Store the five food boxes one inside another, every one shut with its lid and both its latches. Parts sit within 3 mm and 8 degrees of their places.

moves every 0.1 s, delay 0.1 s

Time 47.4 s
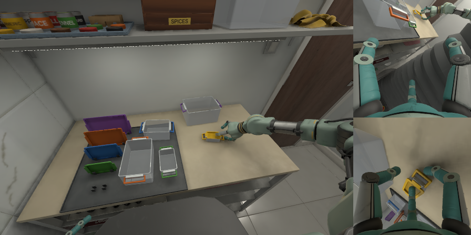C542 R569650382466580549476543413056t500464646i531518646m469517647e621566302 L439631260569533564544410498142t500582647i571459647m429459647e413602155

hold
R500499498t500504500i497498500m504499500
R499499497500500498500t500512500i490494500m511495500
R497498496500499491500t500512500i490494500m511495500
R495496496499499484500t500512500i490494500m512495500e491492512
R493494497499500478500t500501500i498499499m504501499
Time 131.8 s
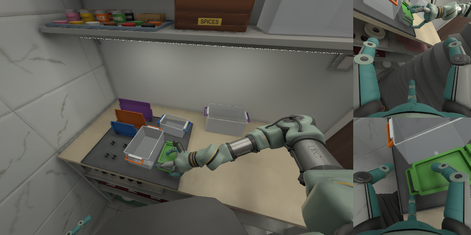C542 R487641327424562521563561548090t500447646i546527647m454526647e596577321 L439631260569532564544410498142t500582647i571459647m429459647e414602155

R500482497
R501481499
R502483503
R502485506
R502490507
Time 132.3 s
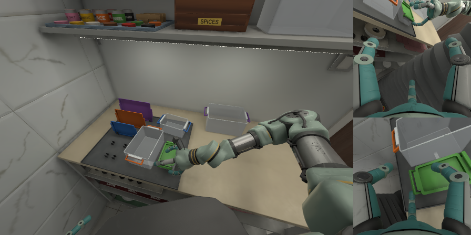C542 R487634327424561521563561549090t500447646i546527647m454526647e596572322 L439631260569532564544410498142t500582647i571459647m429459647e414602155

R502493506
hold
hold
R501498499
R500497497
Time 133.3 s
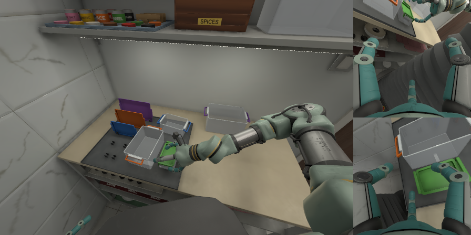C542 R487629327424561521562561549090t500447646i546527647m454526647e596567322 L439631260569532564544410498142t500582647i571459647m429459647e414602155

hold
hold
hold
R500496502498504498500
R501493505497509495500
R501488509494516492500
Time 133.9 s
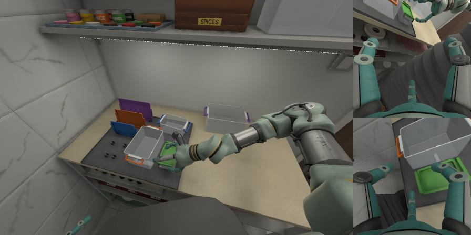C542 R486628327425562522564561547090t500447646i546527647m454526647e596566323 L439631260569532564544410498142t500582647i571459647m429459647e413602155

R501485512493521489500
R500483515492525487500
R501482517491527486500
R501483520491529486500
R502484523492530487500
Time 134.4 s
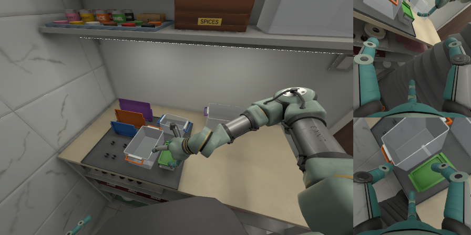C542 R487623333444575534583553519090t500447646i546527647m454526647e586557328 L439631260569532564544410498142t500582647i571459647m429459647e414602155

R503486526493532489500
R503488530494533490500
R504490534495535492500
R504492537496536493500e460477504
R505494540498537495500
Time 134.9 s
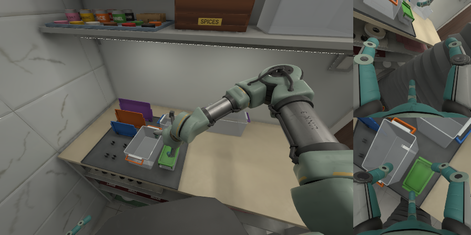C542 R489618345473585545588541475090t500447646i546527647m454526647e570543332 L439631260569532564544410498142t500582647i571459647m429459647e414602155

R505496542499538496500
R506497546500540497500
R506497549500541499500
R507498555501544502500
R508498560502546506500
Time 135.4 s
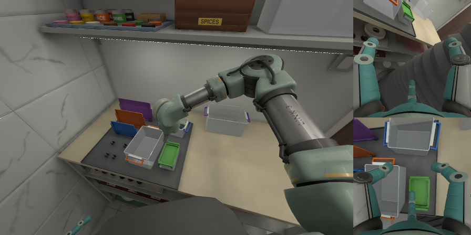C542 R492618363503587549564536433090t500447646i546527647m454526647e555537333 L439631260569532564544410498142t500582647i571459647m429459647e414602154

R510498566503548511500
R511498570505548516500
R512497572507547520500
R512497570509545521500
R511498560509538519500
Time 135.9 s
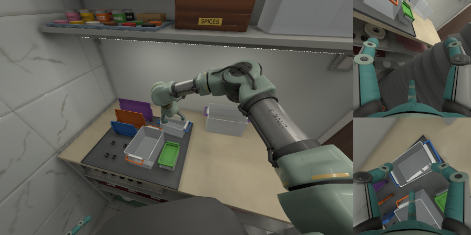C542 R496617390519587545504546411090t500447646i546527647m454526647e545541334 L439631260569532564544410498142t500582647i571459647m429459647e414602154

R509498546508529516500
R506498529506518510500
hold
hold
hold
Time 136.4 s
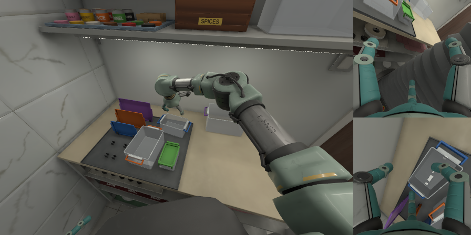C542 R498617405519587546467550420090t500447646i546527647m454526647e539548334 L439631260569532564544410498142t500582647i571459647m429459647e414602154

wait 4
R502498499
hold
hold
Rt500522500i513507500m488507500
Rt500513505
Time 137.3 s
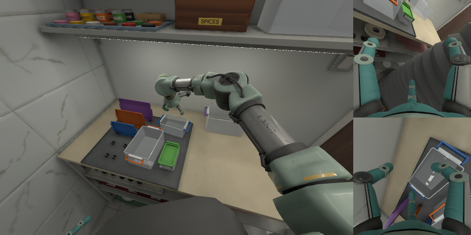C542 R498617405519586546467550420090t500448647i546527647m454526647e539548334 L439631260569532564544410498142t500582647i571459647m429459647e414602154

Rt500524498i512507499m489507499
Rt500531490i506504500m493504500
Rt500532487i504502500m496503500
Rt500525488
Rt500521489
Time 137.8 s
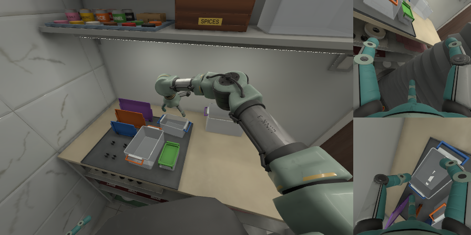C542 R498617405519586546467550420083t500493638i561535647m439535647e539548334 L439631260569532564544410498142t500582647i571459647m429459647e414602154

Rt500519489
Rt500517488
Rt500512491
Rt500506495
hold
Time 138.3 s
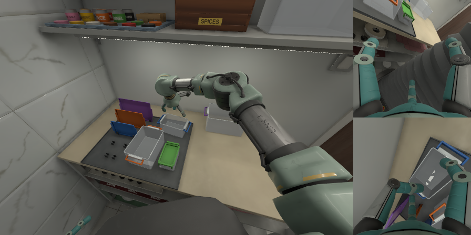C542 R498617405519586546467550420092t500520622i562535647m439536647e539548334 L439631260569532564544410498142t500582647i571459647m429459647e414602154

Rt500500498
Rt500501496
R502502498t500500496
R502506498t500500496
R503511499500500501500t500500496
R503513499
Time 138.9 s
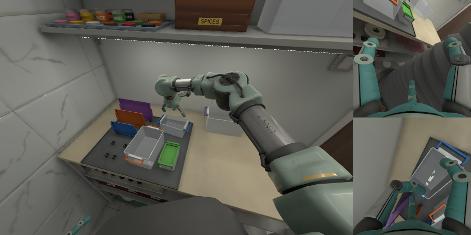C542 R498618405519586546467550420093t500521617i562535647m439536647e540548334 L439631260569532564544410498142t500582647i571459647m429459647e414602154

R503511500
R502506499
hold
Rt500500501
hold
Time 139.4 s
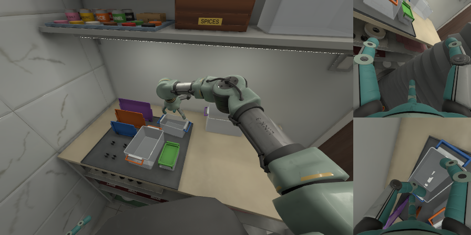C542 R499622405519587546467550420093t500521614i562535647m439536647e540551334 L439631260569532564544410498142t500582647i571459647m429459647e414602154

Rt500500502
hold
Rt500500502
R502498499t500500501
Rt500500498
Rt500500497
Rt500500497
hold
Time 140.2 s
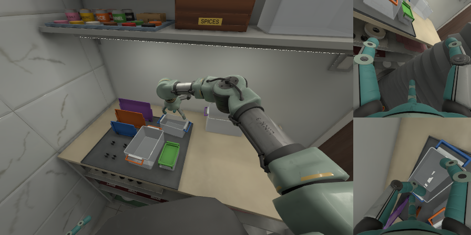C542 R499622405519587546467550420093t500522614i562535647m439536647e540551334 L439631260569532564544410498142t500582647i571459647m429459647e414602154

hold
R501507499
R501515499
R500522499t500500501
R500524499
R501523499t500500502e491515499
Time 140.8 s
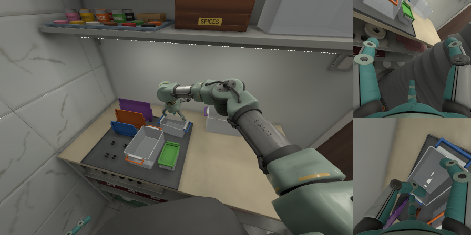C542 R499626405519587546467550420093t500522614i562535647m439536647e539553334 L439631260569532564544410498142t500582647i571459647m429459647e414602154

R501522498500500500500
R501518499t500500502
R501516498
R501511498
Rt500500498
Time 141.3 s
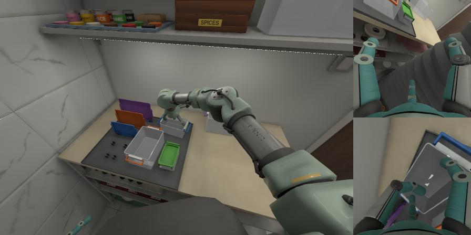C542 R499636405519587546467550420093t500522616i562535647m439536647e537559333 L439632260569532564544410498142t500582647i571459647m429459647e414602154

R502501499t500500497
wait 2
R501498499
Ri506504500m494503500
hold
Rt500500501i507504499m494503499
Ri510505497m491504498
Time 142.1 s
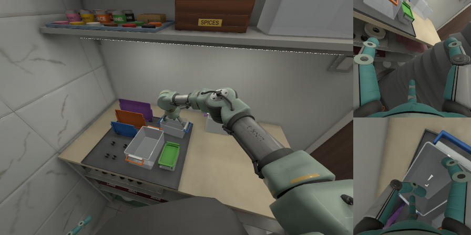C542 R499637405519587546467550420097t500522613i564538648m436538648e537561333 L439632260569532564544410498142t500582647i571459647m429459647e414602154

Rt500500501i513506495m489504497
Rt500500501i517506493m486504495
Rt500500502i521506490m481506492
Ri523505489m477506490
Ri524503489m476504490
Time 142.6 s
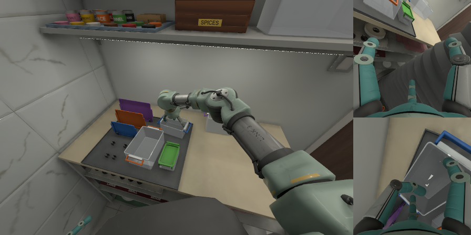C542 R499636405519587546467550420099t500522616i565540648m437539648e537561333 L439632260569532564544410498142t500582647i571459647m429459647e414602154

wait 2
R502496499
R502493499
R502489499
R501486499
R501487499
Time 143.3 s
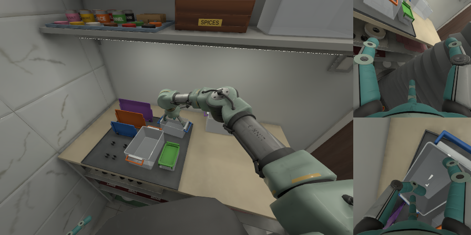C542 R499635405519587546467550420099t500522616i565540648m437539648e537560333 L439632260569532564544410498142t500582647i571459647m429459647e414602154

R501488499
R501491499
hold
hold
hold
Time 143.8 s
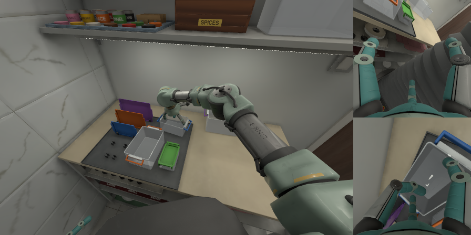C542 R499632405519587546467550420099t500522616i565540648m437539648e538557333 L439632260569532564544410498142t500582647i571459647m429459647e414602154

R511494493500499500500
R523491487500498500500
R541487478500497500500
R554487470499495500500e567470501
R563490465499495500500
R566495462499494500500
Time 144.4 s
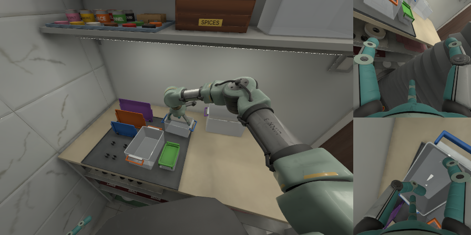C542 R508629400518586547470550419099t500522616i565540648m437539648e552551335 L439632260569532564544410498142t500582647i571459647m429459647e415602154

R567501461499495500500
R567504461500495500500
R566507462500495500500
R563509463500495500500
R551513470499496500500
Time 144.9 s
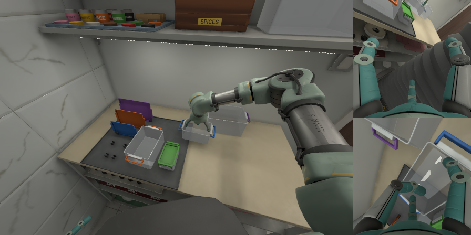C542 R534629386514586548476550417099t500522616i565540648m437539648e581545329 L439631260569532564544410498142t500582647i571459647m429459647e414602154

R536516479499497500500
R519518488
R509517494
R502511497
hold
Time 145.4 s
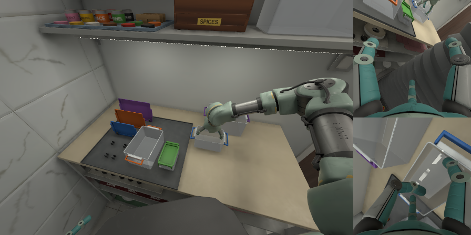C542 R547634378512587548479550416099t500522616i565540648m437539648e595548324 L439631260569532564544410498142t500582647i571459647m429459647e413602155

R500501499
hold
hold
hold
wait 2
R499498499
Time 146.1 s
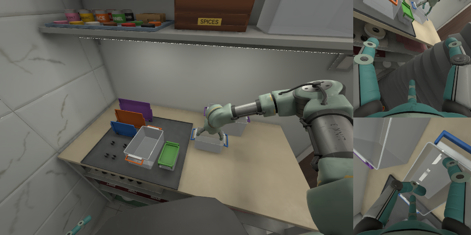C542 R548637378512587548479550416099t500522616i565540648m437539648e595550324 L439631260569532564544410498142t500582647i571459647m429459647e414602154

hold
R499498499
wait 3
Rt500500501i497496500m500497499
Rt500499500i498496499m500497498
Rt500500497
hold
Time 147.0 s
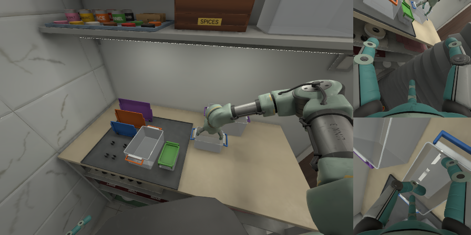C542 R547637378512587548479550416097t500522617i564538648m437537648e595549324 L439631260569532564544410498142t500582647i571459647m429459647e414602154

Ri500499500
Rt500500499
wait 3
R500492499t500500501
R500485499
R500475499t500500501
R500469499t500500501
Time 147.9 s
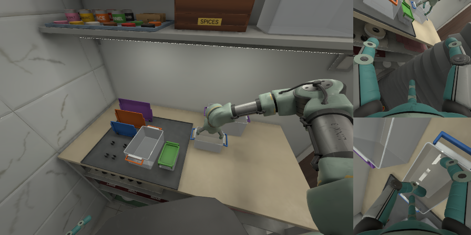C542 R547635378512587548479550416095t500522614i563535647m437536647e595548324 L439631260569532564544410498142t500582647i571459647m429459647e414602154

R500469499t500500502
R501474499
R501483499
Rt500500498
Rt500500497
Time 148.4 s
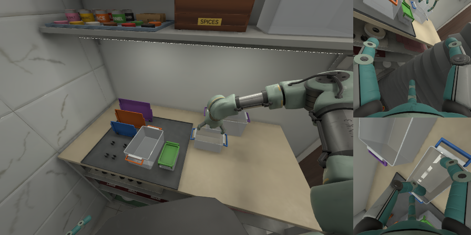C542 R548625378512587548479550416095t500522616i563535647m437536647e597542322 L439631260569532564544410498142t500582647i571459647m429459647e414602154

R500498499
hold
hold
Ri487493501m514492501
Ri479489503m521489503
Rt500500501i479489502m521489502
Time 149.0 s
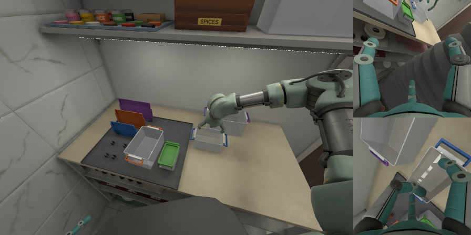C542 R547625378512587548479550416084t500522613i556531648m444531647e597542322 L439631260569532564544410498142t500582647i571459647m429459647e414602154

Ri479489499m520489499
Rt500500502i480489498m519489499
Ri483490498m516490499
Rt500500502i488493499m512493499
hold
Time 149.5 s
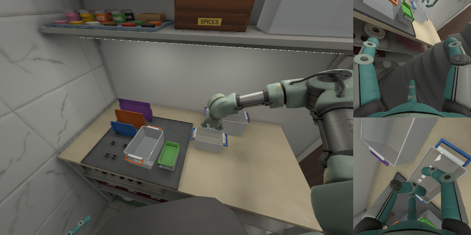C542 R547625378512587548479550416039t500522615i526515648m473515648e597542322 L439631260569532564544410498142t500582647i571459647m429459647e414602154

Rt500499502
Rt500499502
Rt500499502
Rt500500502
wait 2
R491500494498500501500
R481501488496500502500
R465503480492500503500
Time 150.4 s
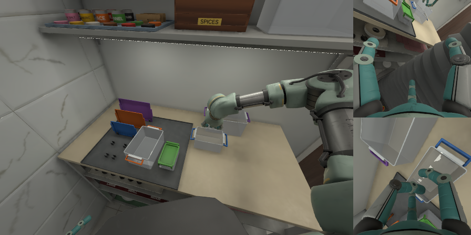C542 R547625378512587548479549416031t500521620i521512647m478513647e597542322 L439631260569532564544410498142t500582647i571459647m429459647e414602154

R453504474488500503500
R444505470486501503500
R440506468484501504500e452494518
R439507466484501504500
R439507466484501504500
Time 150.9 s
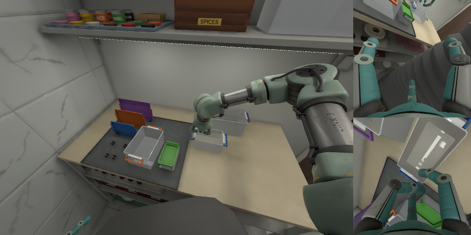C542 R530627368509594534477535409031t500521619i521512647m478513647e584540328 L439631260569532564544410498142t500582647i571459647m429459647e414602154

R440506466484500504500
R440506467484500504500
R441506467485500505500
R443506468485501505500
R452505472487501504500
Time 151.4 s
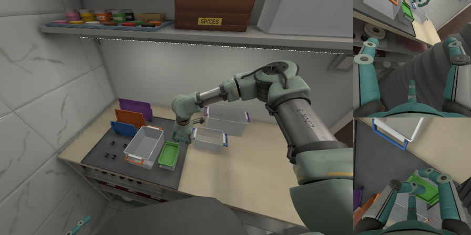C542 R505630355504599513475514404031t500521619i521512647m478513647e565541333 L439631260569532564544410498142t500582647i571459647m429459647e414602154

R463504479490500503500
R478502487494500502500
R490501493
hold
hold
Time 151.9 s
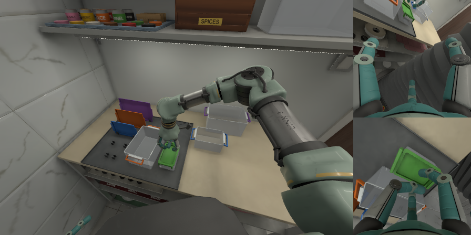C542 R491632346500600500474500403031t500521620i521512647m478513647e555544334 L439631260569532564544410498142t500582647i571459647m429459647e414602154

hold
hold
hold
hold
R502499499
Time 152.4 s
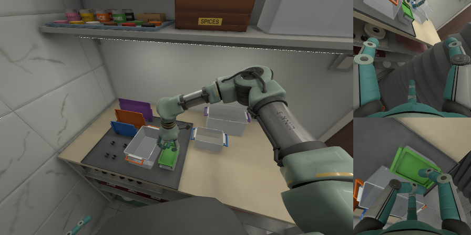C542 R491632346500600500474500403031t500521620i521512647m478513647e554544334 L439631260569532564544410498142t500582647i571459647m429459647e414602154

hold
hold
R503506500
R503514500
R503521500
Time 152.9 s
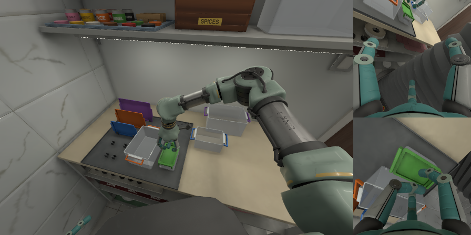C542 R491633346500600500474500403031t500521619i521512647m478513647e554545334 L439631260569532564544410498142t500582647i571459647m429459647e414602154

R502522499
R501520499
R501516499
R501510499
hold
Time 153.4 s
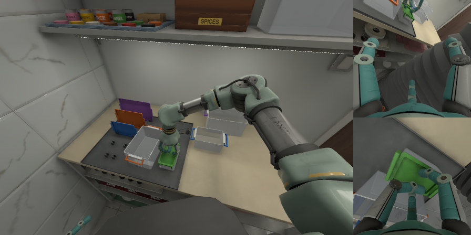C542 R491641347500600500474500403031t500521619i521512647m478513647e554551335 L439631260569532564544410498142t500582647i571459647m429459647e414602154

hold
Ri501501499
Ri501502499m501500499
hold
R502501499i513507500m487507500
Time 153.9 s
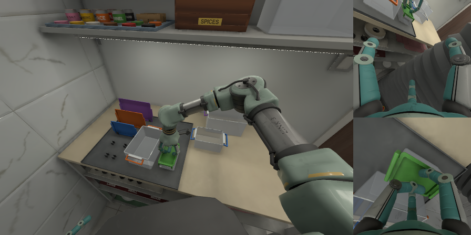C542 R491642347500600500474500403031t500521620i521513646m479512646e554552335 L439631260569532564544410498142t500582647i571459647m429459647e414602155

hold
Ri515507501m485508501
Ri518507501m482509501
Ri521507502m479509502
Ri523505502m477506502
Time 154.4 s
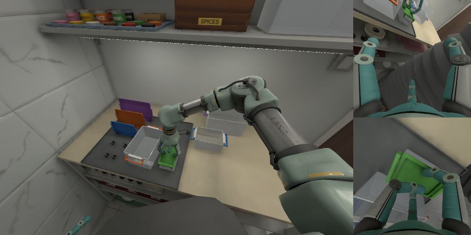C542 R491642347500600500474500403042t500521619i527519645m473519645e554552335 L439631260569532564544410498142t500582647i571459647m429459647e414602154

Ri525502502m475503502
hold
hold
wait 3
R501496499
R501493499
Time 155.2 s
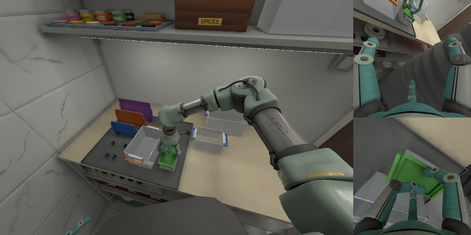C542 R491642347500600500474500403042t500521620i527518645m473519645e554552335 L439631260569532564544410498142t500582647i571459647m429459647e414602154

R501489499
R501488499
R501490499
hold
hold
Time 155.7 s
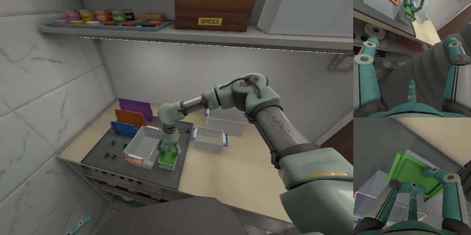C542 R492639346500600500474500403042t500521619i527519645m473519645e554550335 L439631260569532564544410498142t500582647i571459647m429459647e414602154

hold
hold
R506494501500504500500
R511488503500509500500e507488499
R519481506500515500500e514481498
R525476508500520500500
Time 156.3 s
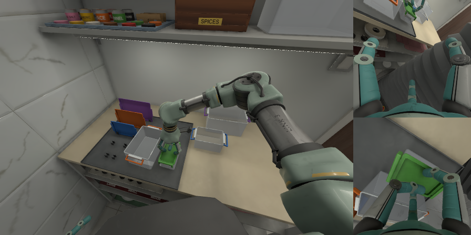C542 R493637347500600500469500405042t500521619i527519645m473519645e555548335 L439631260569532564544410498142t500582647i571459647m429459647e414602154

R529472509500523500500
R531471510500525500500
R532470511500526500500
R534471512500526500500
R536471512500526500500
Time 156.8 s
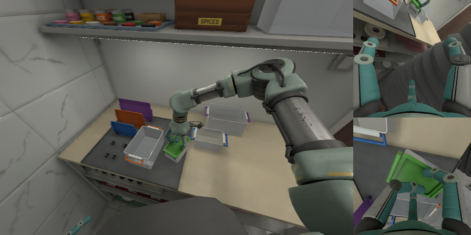C542 R504627351500600501441500420042t500521619i527519645m473519645e564539333 L439631260569532564544410498142t500582647i571459647m429459647e414602154

R538472512499526500500
R540473514500526500500
R542475515500526500500
R543477516500526500500
R544481515500526500500
